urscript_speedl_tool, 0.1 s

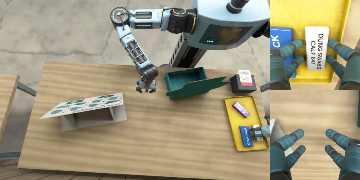R 68 927 325, 0 100 0, 100 0 -5, 39, tips 19 -28 131, 19 28 131, -19 28 131, -19 -28 131. L 771 1054 80, 0 100 0, 100 0 8, 46, tips 19 31 131, 19 -31 131, -19 -31 131, -19 31 131. Base. Camera 1857, 0 95 32, 100 0 0

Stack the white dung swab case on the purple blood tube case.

speedl(in_tool([0.000, 0.000, 0.000, 0.00, 0.00, 0.00]), a=5) # right
rq_move(165) # right
set_thumb([0.000, 0.000, 0.000]) # right
set_index([0.000, 0.000, 0.000]) # right
set_middle([0.000, 0.000, 0.000]) # right
set_ring([0.000, 0.000, 0.000]) # right
speedl(in_tool([0.000, 0.000, 0.000, 0.00, 0.00, 0.00]), a=5) # left
rq_move(166) # left
set_thumb([0.000, -0.049, -0.003]) # left
set_index([0.000, 0.047, -0.001]) # left
set_middle([0.000, 0.047, -0.001]) # left
set_ring([0.000, -0.041, 0.000]) # left
set_base([0.000, 0.000, 0.00])
